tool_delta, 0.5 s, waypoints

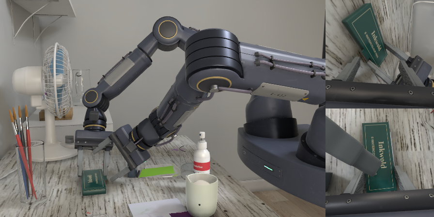R -204 337 936, 2 86 -51, -97 -10 -22, 60. L -160 304 917, -75 60 29, -56 -80 22, 81. Camera 357, 0 16 99, 100 0 0

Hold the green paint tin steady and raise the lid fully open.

R499500502500500500490 L506502509500500500500
